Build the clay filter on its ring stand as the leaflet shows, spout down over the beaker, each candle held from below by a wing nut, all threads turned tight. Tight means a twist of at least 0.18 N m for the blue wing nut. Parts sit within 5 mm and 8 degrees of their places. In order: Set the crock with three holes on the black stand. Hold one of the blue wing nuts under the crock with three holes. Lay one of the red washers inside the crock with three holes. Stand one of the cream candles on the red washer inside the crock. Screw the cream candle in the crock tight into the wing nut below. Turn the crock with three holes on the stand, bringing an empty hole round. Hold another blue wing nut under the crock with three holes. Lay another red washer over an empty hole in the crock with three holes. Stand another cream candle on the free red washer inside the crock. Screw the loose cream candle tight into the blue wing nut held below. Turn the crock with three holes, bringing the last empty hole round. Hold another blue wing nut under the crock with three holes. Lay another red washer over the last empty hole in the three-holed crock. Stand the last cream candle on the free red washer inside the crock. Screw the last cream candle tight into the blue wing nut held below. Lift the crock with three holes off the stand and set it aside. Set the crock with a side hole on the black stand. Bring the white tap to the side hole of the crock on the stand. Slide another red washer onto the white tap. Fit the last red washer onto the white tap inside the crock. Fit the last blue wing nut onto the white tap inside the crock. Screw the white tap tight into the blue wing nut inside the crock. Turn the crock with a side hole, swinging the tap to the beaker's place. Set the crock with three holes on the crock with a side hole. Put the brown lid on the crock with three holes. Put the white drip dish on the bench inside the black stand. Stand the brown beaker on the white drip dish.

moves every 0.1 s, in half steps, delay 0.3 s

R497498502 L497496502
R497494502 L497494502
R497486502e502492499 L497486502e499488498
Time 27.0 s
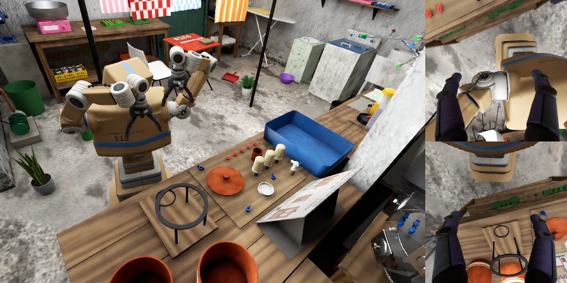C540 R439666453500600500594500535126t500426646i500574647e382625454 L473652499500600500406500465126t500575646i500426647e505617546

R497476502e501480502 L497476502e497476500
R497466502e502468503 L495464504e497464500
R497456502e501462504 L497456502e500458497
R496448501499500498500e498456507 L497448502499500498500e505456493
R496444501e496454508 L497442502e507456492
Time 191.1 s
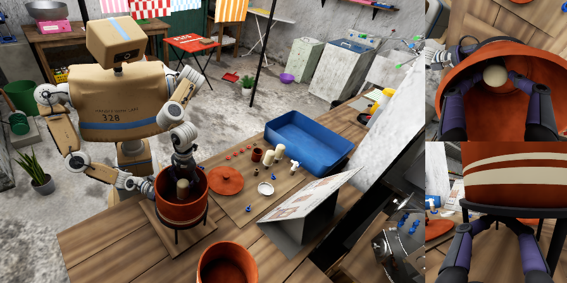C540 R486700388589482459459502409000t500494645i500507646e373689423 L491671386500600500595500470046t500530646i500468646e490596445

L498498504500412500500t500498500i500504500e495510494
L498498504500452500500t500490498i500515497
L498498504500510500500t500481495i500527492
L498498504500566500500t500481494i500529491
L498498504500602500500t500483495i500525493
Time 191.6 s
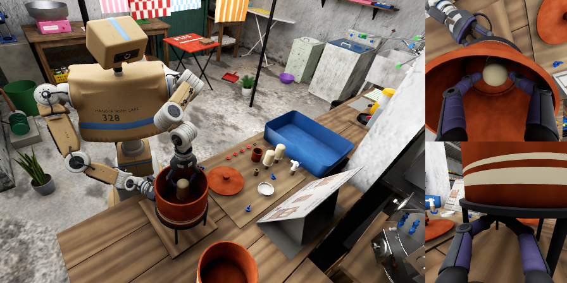C540 R486700388590482459459502409000t500494645i500507646e373688423 L491671386500600500592500539045t500529646i500468646e489599443

L498498504500612500500t500487497i500520495e499494506
L498498504500592500500t500493499i500510498
L498498504500546500500t500501500i500501500
L498498504500490500500t500502500i500498500
L498498504500434500500t500503500i500498500
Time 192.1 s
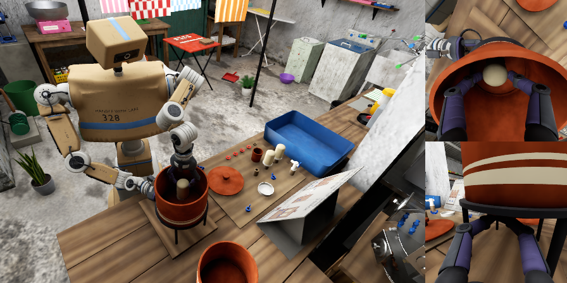C540 R486700388589482459459502409000t500494645i500507646e373689423 L491671386500600500592500461043t500528646i500469646e489596445

L497498503500398500500
L497498503500384500500e493524485
L497500505500408500500t500496500i500505500
L499500506500454500500t500489498i500516497
L498498504500512500500t500481494i500528492
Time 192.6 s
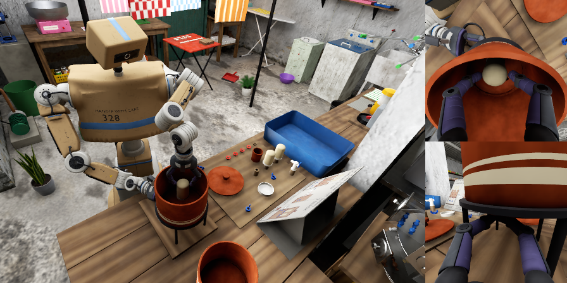C540 R486700388590482459459502409000t500494645i500507646e373689423 L490671386500600500598500520048t500531646i500467646e489599443

L498498504499568498500t500484495i500524493
L497498505499602498500t500486496i500521494
L497498505500614500500t500490498i500516496
L498498504500592500500t500492498i500513497e494498499
L498498504500548500500t500493499i500511498
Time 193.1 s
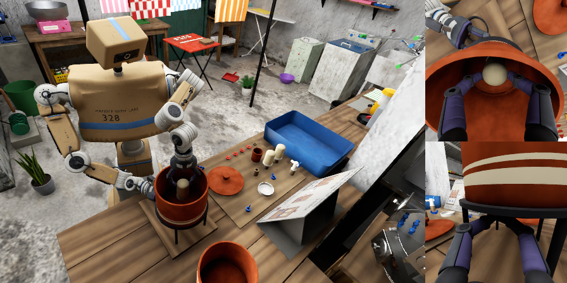C540 R486700388589482459459502409000t500494645i500507646e373689423 L491671386500600500600500500042t500527645i500469646e490597445

Lt500494499i500509498
L496498501t500495499i500508499
hold
Lt500497499i500504499
L496498501500502500500t500499500i500501500
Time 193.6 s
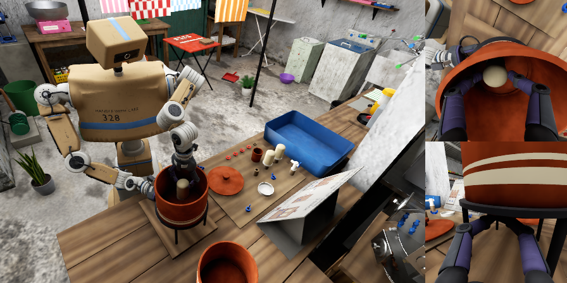C540 R486700388589482459459502409000t500494645i500507646e373689423 L491671386500600500591500459043t500529646i500469646e489596445

L497500500500480500500t500502500i500498500
L497502500500438500500t500503500i500497500
L497502503500406500500t500502500i500498500
L497502505500394500500e493516488
L498502507502416499500t500502500i500501500
L498500504500458500500e496502498
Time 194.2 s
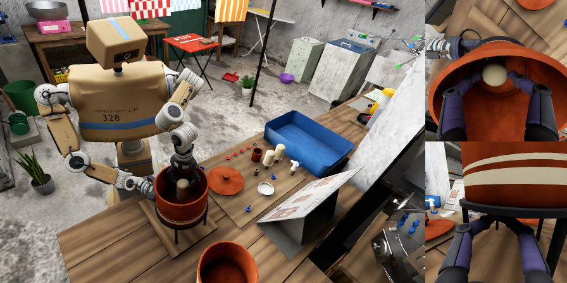C540 R486700388589482459459502409000t500494645i500507646e373689423 L490671386500600500600500495049t500531646i500466647e489599443

hold
hold
hold
L498498507t500495500i500510500
L499498508500502497500
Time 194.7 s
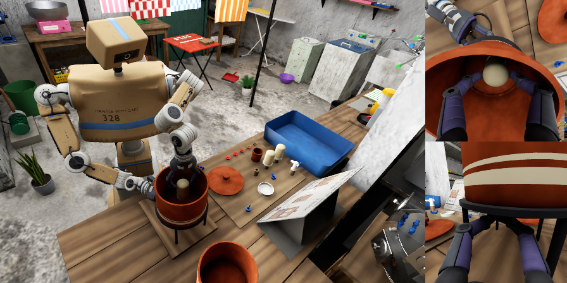C540 R486700388589482459459502409000t500494645i500507646e373689422 L490672386500600500594500533050t500533646i500467647e489599443

L499498508500506497500t500495500i500501500
L499500506500510500500t500496499i500508498
L499500506500514500500t500485496i500526492
L498500504500516500500t500475491i500541483
L498500504500514500500t500472489i500545479
L499498506500514500500t500471488
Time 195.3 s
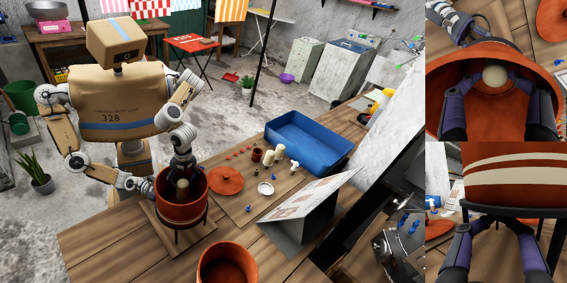C540 R486700388589482459459502409000t500494645i500507646e373689422 L491672386500600500596500528044t500529646i500468647e490598444

L499498506500516500500i500544479
L499498506500516500500t500472489
L498498504500518500500
L498498504500518500500
L498498504500516500500
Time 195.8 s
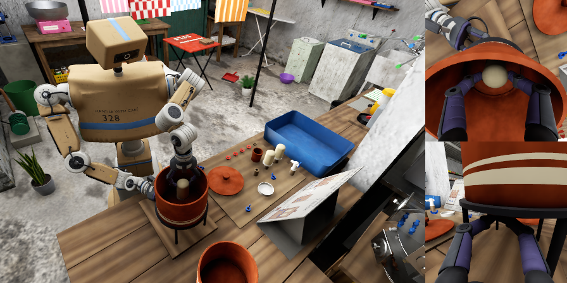C540 R486700388589482459459502409000t500494645i500507646e373689422 L491672386500600500599500516041t500527645i500470646e490597444

hold
L498498504500508497500
L498498504499510498500
L498498504500510500500
L498498504500508500500
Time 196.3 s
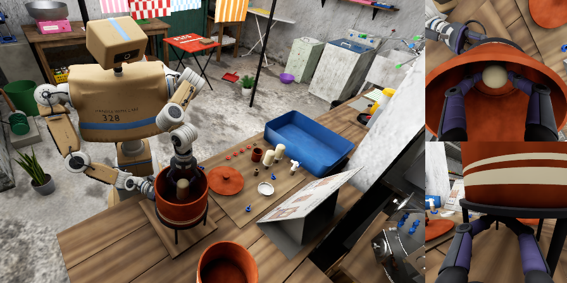C540 R486700388589482459459502409000t500494645i500507646e373689423 L491672386500600500600500507041t500527645i500470646e489597445

L498498504500508500500
L498498504500510500500
L498498504500510500500
L498498504500510500500
hold
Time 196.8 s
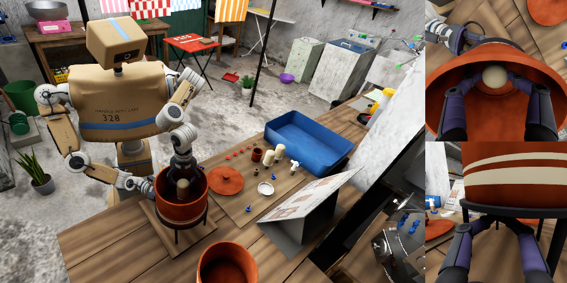C540 R486700388589482459459502409000t500493645i500507646e373689423 L491672386500600500600500503041t500527645i500470646e490597445

L498498504500510500500
L498498504502514499500
L498498504502516499500
L498498504499518498500
L498498504499520498500
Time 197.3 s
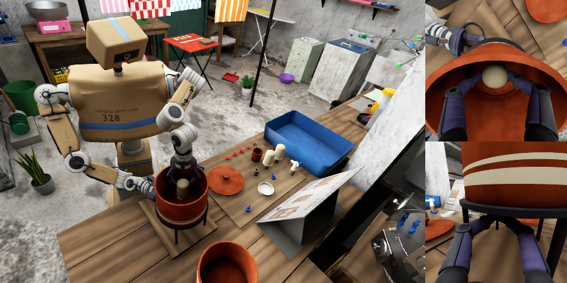C540 R486700388589482459459502409000t500493645i500507646e373689423 L491672386500600500600500498041t500527645i500470646e489597445

L498498504500516500500
L498498504500512500500
L498498504500510500500
L497498503500510500500
L497498503500510500500e496510493
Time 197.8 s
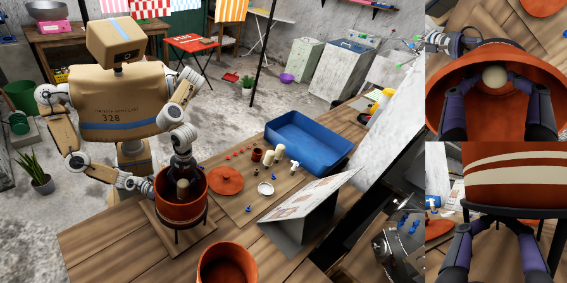C540 R486700388590482459459502409000t500493645i500507646e373689423 L491672387500600500599500487041t500527645i500470646e490596445

L497498503500512500500e496510493
L497498503500514500500
L498498504500516500500
L498498504500518500500
L498498504499520498500
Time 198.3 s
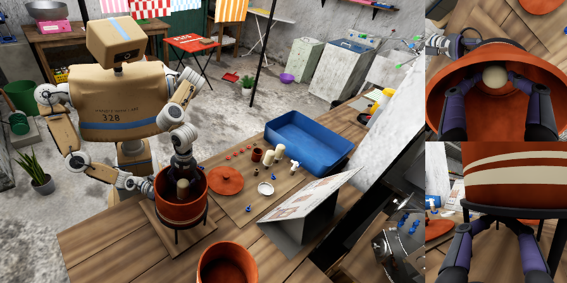C540 R486700388590482459459502409000t500493645i500507646e373689423 L491672386500600500598500483041t500527645i500470646e490597445

L497498503499518498500
L496498501500512500500
L497498500500508500500e492514491
L497498500500508500500
L494498499500508500500
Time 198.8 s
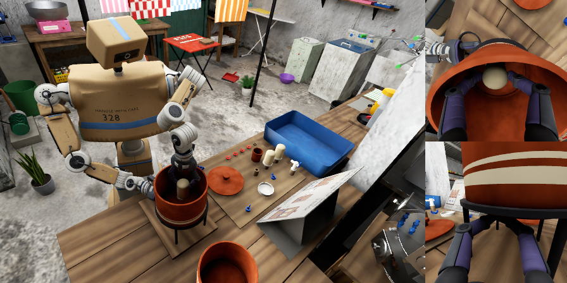C540 R486700388589482459459502409000t500493645i500507646e373689423 L491672387500600500596500471040t500527645i500470646e490596445

L494498499499508498500
hold
L496498501500506500500
hold
hold
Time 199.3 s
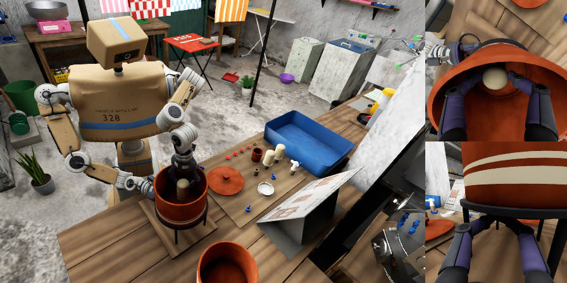C540 R486700388589482459459502409000t500493645i500507646e373689423 L491672387501600500595499468040t500527645i500471646e490597445

hold
hold
hold
hold
hold
hold
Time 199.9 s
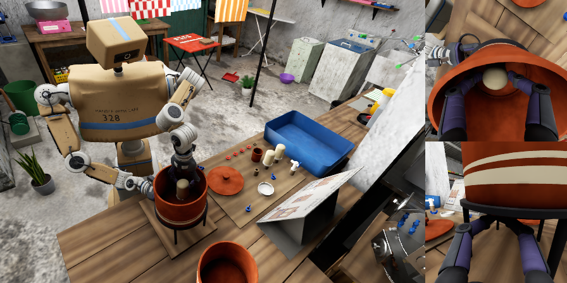C540 R486700388589482459458502409000t500493645i500507646e373689423 L491672387500600500594500467040t500527645i500471646e490597445

Rt500522487i500468479 Lt500476491i500538484
Rt500510495i500485493 Lt500490497i500517496
Rt500499500i500501500 Lt500501500i500499500
Rt500497500i500503500 Lt500503500i500497500
Rt500496500i500504500 Lt500504500i500496500
R498496501t500492500i500508500
hold
Lt500502500
hold
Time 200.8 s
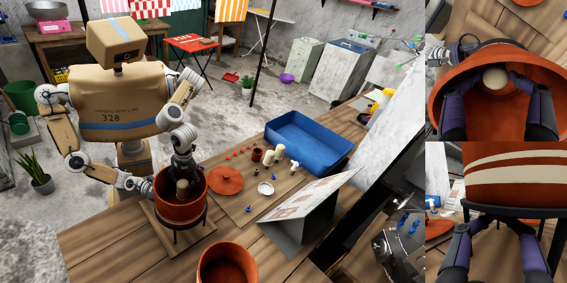C540 R486700388589482459459502409005t500489646i500511646e373689422 L490672386500600500594500466048t500531645i500467647e490597445

R498498501
R497500503 L500496503t500501501
R490504506 L500470503
R478506511 L497436503t500497500i500503500
R463508518 L490410506492512494500t500494500i500505500
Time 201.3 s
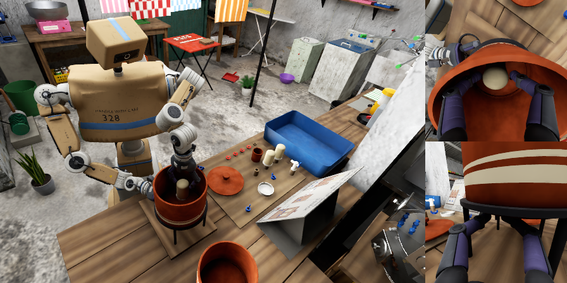C540 R486700388590482459459502409018t500483646i500517646e373689423 L491672387500600500594500466051t500534646i500466646e489597445

R450512524 L483402511484528487500t500490498i500515497
R436512530 L458424525476540481500t500495500i500505500
R427512535e437512490 L427460535471546477500t500496500i500504500
R423512536e435508491 L419486534469544479500t500496500i500505500
R420510535 L429504528473536483500t500485495i500522492
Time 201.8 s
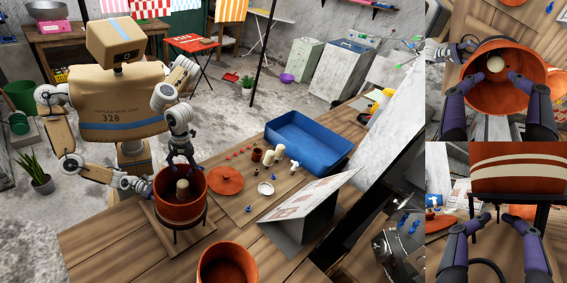C540 R475703393590483459459502409018t500483646i500517646e363693422 L487653388507599489586488451033t500526645i500476645e486584454

R424492534 L454530517487520487500t500498500i500503500
R432468531 L481552505502504490500t500503501i500496502
R444446526 L496564501512496490500t500507503
R454428520e453480474 L500570500514494488500
R461420519e463476474 L498566501509494492500
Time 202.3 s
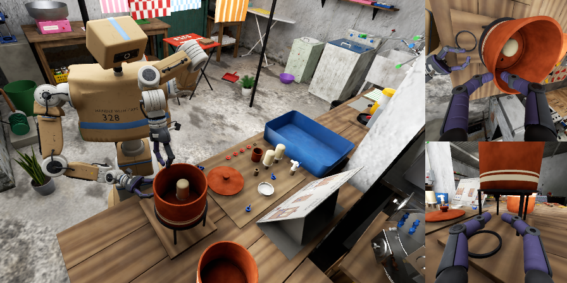C540 R456703402590483459459502409018t500483646i500517646e345694420 L473657393517594470568467435021t500520645i500483645e490579459

R464420519e466478478 L500560503
R465422521e470480483 L501538504
R470432517 L501514504
R481454511
R492478506
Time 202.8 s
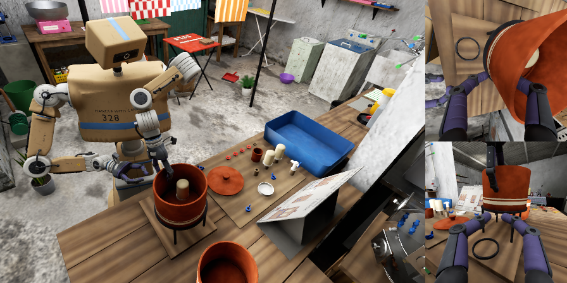C540 R445684406590483459458502409018t500483646i500517646e334688414 L473673393524595478569468435029t500523646i500478646e486587451

R500494503
hold
hold
hold
R501498504
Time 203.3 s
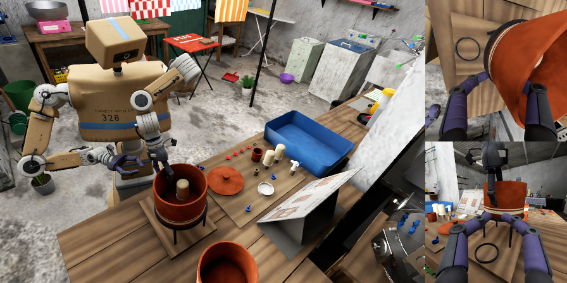C540 R442678408589482459459502409018t500483646i500517646e332687413 L473673393523595478569468435029t500523646i500478646e486587451

R504498505 L504496502
hold
hold
L500498503
R500498503
Lt500495500i500505500
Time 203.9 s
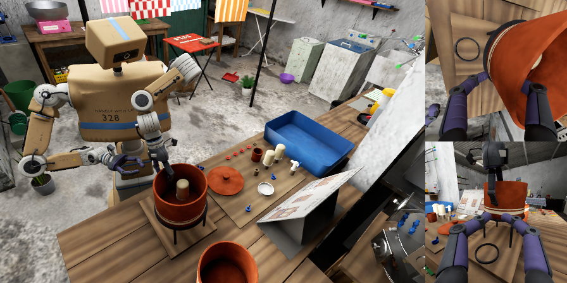C540 R443678408589482459459502409018t500483646i500517646e332688414 L473673392523595478569468435029t500523646i500478646e486587451

hold
Lt500495500i500505500
Lt500495500i500505500
Lt500495500i500505500
Lt500495500i500505500
Lt500495500i500505500
Lt500495500i500505500
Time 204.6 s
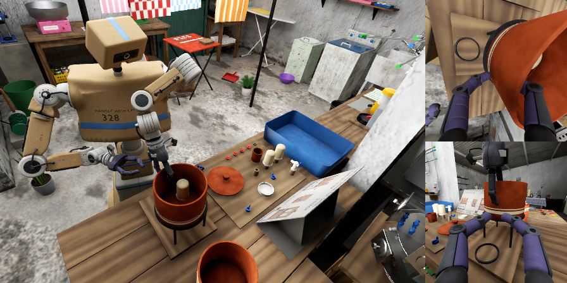C540 R443678408589482459459502409018t500483646i500517646e332688414 L473673392523595478569468435013t500515646i500485647e486587451

Lt500495500i500501500
Lt500495500
Lt500499500i500502499
Lt500492496i500516493
Lt500483490i500530484
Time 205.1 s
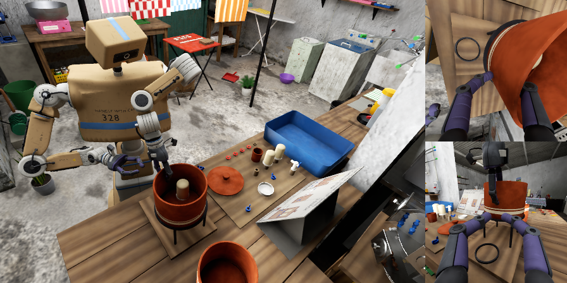C540 R443678408589482459459502409018t500483646i500517646e332688414 L473673392523595478569468435002t500508646i500489646e486587451

Lt500474483i500541473
Li500539474
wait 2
L500496503491500489500
L499498506483498480500
L499496506478498477500
L503496503478500477500
L504494502477500475500e453496503
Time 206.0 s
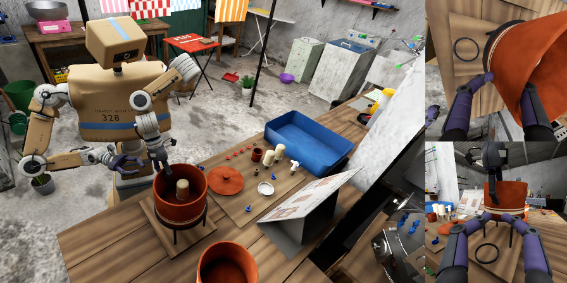C540 R443678408589482459459502409018t500483646i500517646e332688414 L473673393529592473567460438001t500508645i500490646e483587451

L504490499475500474500
L506480498480500475500
L507472499482500478500t500477486
L506474501i500546471
Lt500479487i500548469
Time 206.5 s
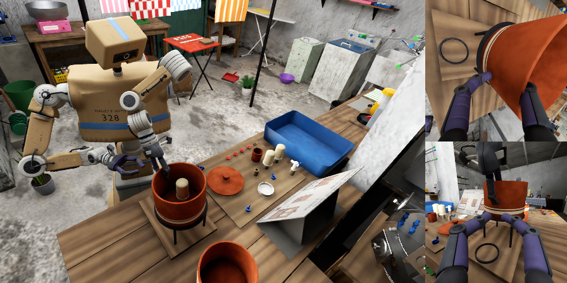C540 R442678408589482459459502409018t500483646i500517646e332688414 L473672393542583462561444444006t500506644i500483648e476585452

Lt500477485
hold
L498486501
hold
L500488503491502492500
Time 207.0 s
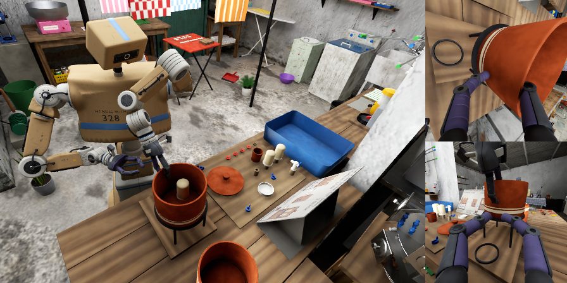C540 R443678408589482459459502409018t500483646i500517646e332688414 L474670392545580460559440445009t500505644i500480649e475585452

L506488510491508495500
L517488520490518498500
L527488527492532496500
L533488527492546496500
L537478529491554495500
L542478525491558495500e610494554
